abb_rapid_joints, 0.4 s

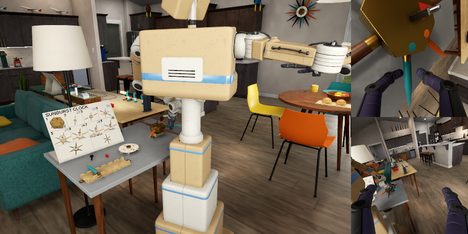R joints 105 123 -100 102 -56 70 144, 237 -452 494, 54 83 -14, 79 -56 -27, 126, tips 0 -74 146, 0 74 147. L joints 38 30 -90 89 -38 -80 -22, 356 287 65, 47 39 -79, 61 50 61, 25, tips 0 22 147, 0 -20 147. Torso joints 698. Base. Camera -1069 -386 637, 87 38 -31, 40 -92 -2
T_ROB_R: MoveAbsJ [105.3,123.3,-99.7,101.7,-56.2,70.2,144.2], vmax, fine, tool0;
T_ROB_R: g_MoveTo 126.1;
T_ROB_R: Set_thumb [0.0,-74.4,146.1];
T_ROB_R: Set_index [0.0,73.6,146.7];
T_ROB_L: MoveAbsJ [37.8,29.8,-90.3,89.0,-37.7,-80.1,-21.9], vmax, fine, tool0;
T_ROB_L: g_MoveTo 25.1;
T_ROB_L: Set_thumb [0.0,21.6,146.6];
T_ROB_L: Set_index [0.0,-20.1,146.9];
Set_torso [697.7];
Set_base [0.0,0.0,0.0];

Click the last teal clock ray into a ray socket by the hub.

T_ROB_R: MoveAbsJ [105.1,123.4,-99.8,101.5,-56.3,70.4,143.9], vmax, fine, tool0;
T_ROB_L: MoveAbsJ [26.7,32.7,-75.1,101.8,-44.8,-91.7,-25.7], vmax, fine, tool0;
T_ROB_L: g_MoveTo 23.3;
T_ROB_L: Set_thumb [0.0,20.6,146.6];
T_ROB_L: Set_index [0.0,-19.7,147.1];
Set_base [-0.3,0.1,0.0];
